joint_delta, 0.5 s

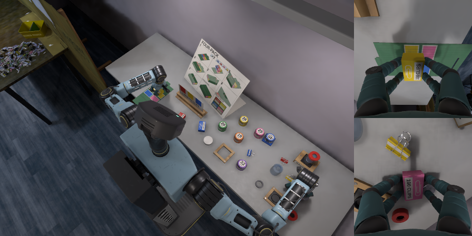R joints 15 54 -7 87 45 -94 49, 460 -505 23, 7 -17 -98, 66 -73 17, 49, tips 19 -33 131, 19 33 131, -19 33 131, -19 -32 131. L joints -16 66 12 117 53 -101 19, 363 466 63, -1 26 -97, -100 -2 0, 35, tips 19 26 131, 19 -26 131, -19 -26 131, -19 26 131. Torso joints 697. Base. Camera -64 -312 1233, 28 40 -87, 73 -68 -8

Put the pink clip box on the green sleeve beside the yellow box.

R500500500500500501500484t500507500i500494500m500491500r500508500 L501500499500500500500485t500493498i500513496m500514496r500487496 B500500500
